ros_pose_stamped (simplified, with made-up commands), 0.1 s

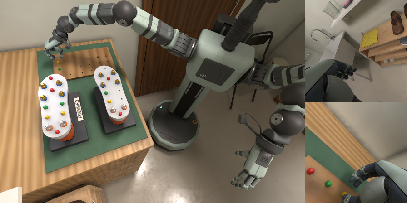R 330 -783 97, 0 0 -100, 56 -83 0, 24, tips 12 21 104, 20 58 106, 5 58 105, -8 34 56. L 545 135 250, 0 0 -100, -100 0 0, 81, tips 13 10 103, 18 -89 104, 3 -89 105, -11 -90 102. Base. Camera 750 -158 737, -53 -8 -84, -38 91 15
right_pose: {position: {x: 0.3298, y: -0.7831, z: 0.0966}, orientation: {x: -0.956, y: -0.294, z: 0.000, w: 0.001}}
right_gripper: {position: 0.0239}
right_thumb: {thumb_x: 0.0124, thumb_y: 0.0211, thumb_z: 0.1044}
right_index: {index_x: 0.0203, index_y: 0.0577, index_z: 0.1059}
right_middle: {middle_x: 0.0053, middle_y: 0.0576, middle_z: 0.1052}
right_ring: {ring_x: -0.0080, ring_y: 0.0341, ring_z: 0.0556}
left_pose: {position: {x: 0.5452, y: 0.1349, z: 0.2495}, orientation: {x: 0.707, y: -0.707, z: -0.001, w: 0.000}}
left_gripper: {position: 0.0806}
left_thumb: {thumb_x: 0.0126, thumb_y: 0.0103, thumb_z: 0.1033}
left_index: {index_x: 0.0178, index_y: -0.0890, index_z: 0.1043}
left_middle: {middle_x: 0.0033, middle_y: -0.0895, middle_z: 0.1053}
left_ring: {ring_x: -0.0106, ring_y: -0.0901, ring_z: 0.1021}
base: {forward: 0.0000, left: 0.0000, turn_left: 0.000}

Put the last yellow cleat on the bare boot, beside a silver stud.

right_pose: {position: {x: 0.3224, y: -0.8068, z: 0.0757}, orientation: {x: -0.963, y: -0.269, z: 0.000, w: 0.000}}
right_thumb: {thumb_x: 0.0122, thumb_y: 0.0206, thumb_z: 0.1044}
right_index: {index_x: 0.0203, index_y: 0.0578, index_z: 0.1058}
right_middle: {middle_x: 0.0053, middle_y: 0.0573, middle_z: 0.1052}
right_ring: {ring_x: -0.0080, ring_y: 0.0338, ring_z: 0.0552}
left_pose: {position: {x: 0.5453, y: 0.1352, z: 0.2494}, orientation: {x: 0.707, y: -0.707, z: 0.000, w: 0.000}}
base: {forward: -0.0001, left: 0.0000, turn_left: 0.000}
